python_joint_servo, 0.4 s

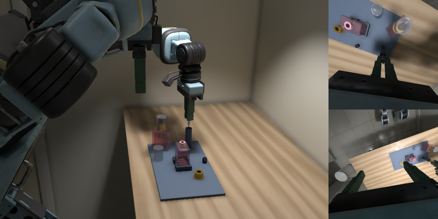R joints 160 44 -86 106 -52 110 -110, 393 -204 1156, 0 0 -100, 0 100 0, 110. L joints 136 28 -100 92 102 -86 77, 543 126 925, 0 0 -100, -26 97 0, 11. Torso joints 345. Camera 407 -935 1379, 5 93 -38, 100 -5 0
right.servo_j([2.801, 0.768, -1.507, 1.858, -0.915, 1.916, -1.916])
right.gripper.move(0.110)
left.servo_j([2.369, 0.493, -1.754, 1.608, 1.787, -1.501, 1.349])
left.gripper.move(0.011)
torso.move(0.345)

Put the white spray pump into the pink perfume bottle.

right.servo_j([2.801, 0.771, -1.507, 1.859, -0.915, 1.917, -1.918])
left.servo_j([2.445, 0.433, -1.700, 1.558, 1.863, -1.587, 1.371])
left.gripper.move(0.008)
